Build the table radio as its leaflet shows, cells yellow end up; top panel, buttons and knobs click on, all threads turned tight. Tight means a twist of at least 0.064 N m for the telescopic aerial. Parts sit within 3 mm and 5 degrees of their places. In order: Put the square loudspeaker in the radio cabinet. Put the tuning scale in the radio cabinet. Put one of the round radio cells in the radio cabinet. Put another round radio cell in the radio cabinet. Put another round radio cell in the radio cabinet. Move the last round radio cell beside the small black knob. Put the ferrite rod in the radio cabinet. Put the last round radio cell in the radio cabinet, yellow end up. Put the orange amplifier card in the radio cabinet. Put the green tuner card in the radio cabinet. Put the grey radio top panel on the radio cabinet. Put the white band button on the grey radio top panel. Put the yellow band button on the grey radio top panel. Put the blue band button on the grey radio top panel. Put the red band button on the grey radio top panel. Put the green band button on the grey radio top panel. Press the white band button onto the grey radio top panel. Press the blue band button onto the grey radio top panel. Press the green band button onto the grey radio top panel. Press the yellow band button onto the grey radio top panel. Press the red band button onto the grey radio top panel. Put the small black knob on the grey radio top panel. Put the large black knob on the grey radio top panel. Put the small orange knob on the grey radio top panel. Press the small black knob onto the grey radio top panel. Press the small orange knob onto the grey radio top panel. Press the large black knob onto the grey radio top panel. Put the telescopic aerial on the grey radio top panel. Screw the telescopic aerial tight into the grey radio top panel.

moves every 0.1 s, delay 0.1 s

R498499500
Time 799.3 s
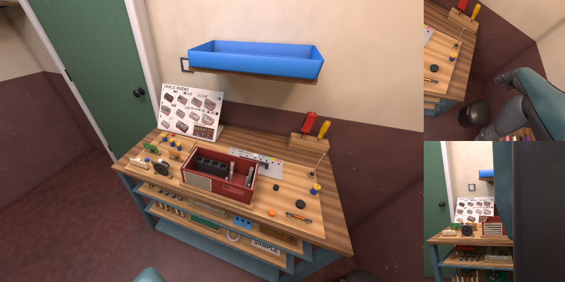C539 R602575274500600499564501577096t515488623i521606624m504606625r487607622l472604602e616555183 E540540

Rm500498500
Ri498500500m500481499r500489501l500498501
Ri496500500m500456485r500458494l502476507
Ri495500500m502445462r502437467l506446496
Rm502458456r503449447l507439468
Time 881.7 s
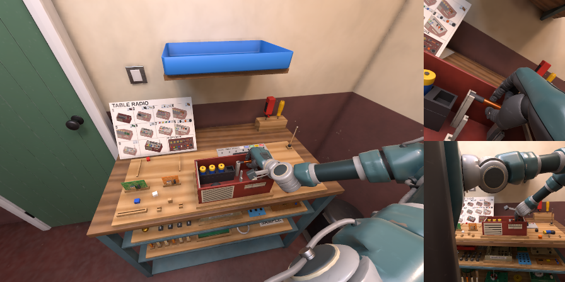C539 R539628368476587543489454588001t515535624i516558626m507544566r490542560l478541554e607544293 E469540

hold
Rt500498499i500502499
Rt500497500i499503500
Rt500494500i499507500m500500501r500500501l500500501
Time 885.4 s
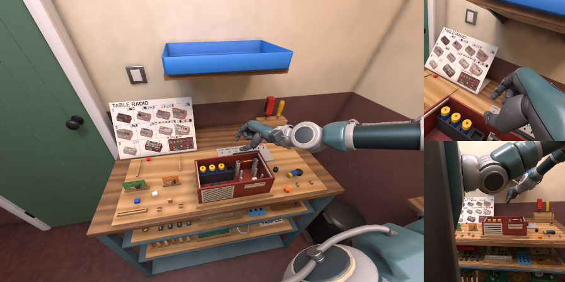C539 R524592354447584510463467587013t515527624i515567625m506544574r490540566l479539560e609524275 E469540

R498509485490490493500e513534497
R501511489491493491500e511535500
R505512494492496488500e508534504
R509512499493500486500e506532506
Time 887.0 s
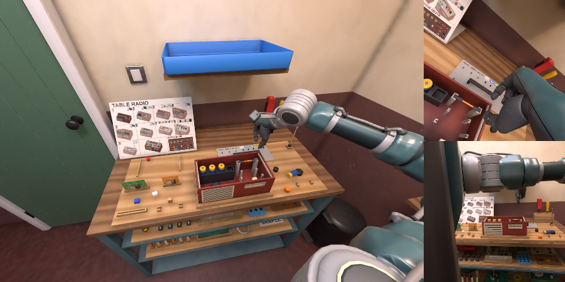C539 R544595364499600500482500598013t515527624i515567625m506544574r490540566l479539560e612555286 E469540

hold
hold
R501501498t500499500i500501500
R507508497501499497500t500493500i500507500
R516517496501497494500
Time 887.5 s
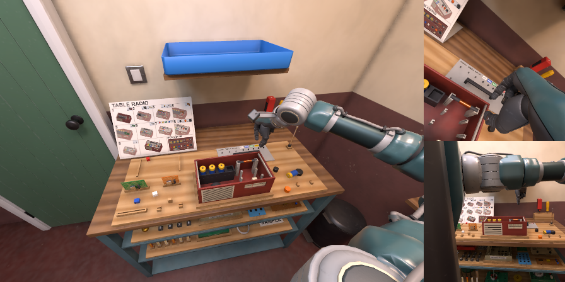C539 R545595365500600500483500598014t515527624i515567625m506544574r490540566l479539560e612554285 E469540

R525527495502495490500
R532534494503494486500
R533536493504494484500
R532535493505493483500
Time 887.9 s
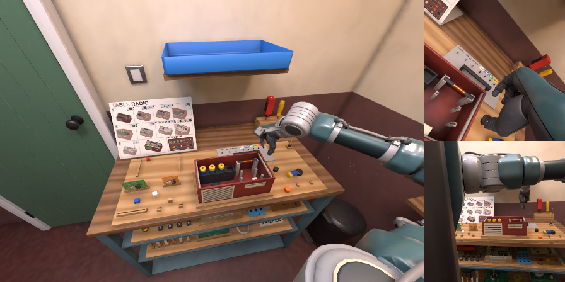C539 R557607363516599504476500597023t515520624i515574625m506544574r490540566l479539560e614553279 E469540

R531534494505493483500e503497489
R530534494505493483500e504498489
R531534494506493483500
R531535493506492483500
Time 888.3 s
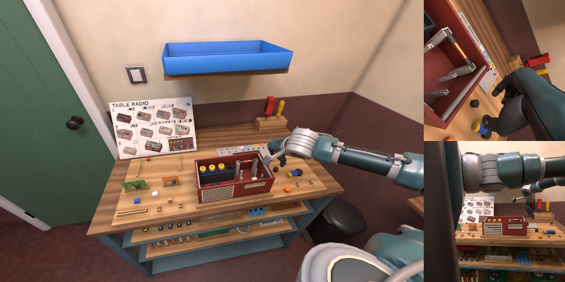C539 R571621362538591514466500594023t515520624i515574625m506544574r490540566l479539560e616551275 E469540

R533536494506493484500
R533536494506494486500
R527530495505495489500
R519521496503496493500
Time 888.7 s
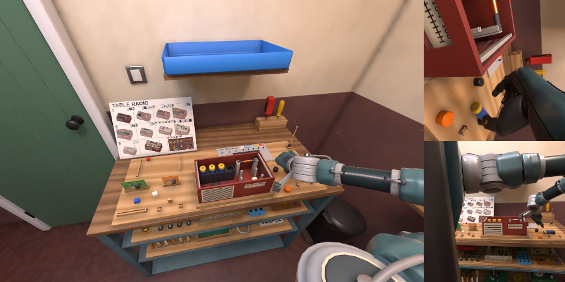C539 R585636360555580525457501590023t515520624i515574625m506544574r490540566l479539560e616551274 E469540

R511511497502498496500
R505505498
hold
R500500500
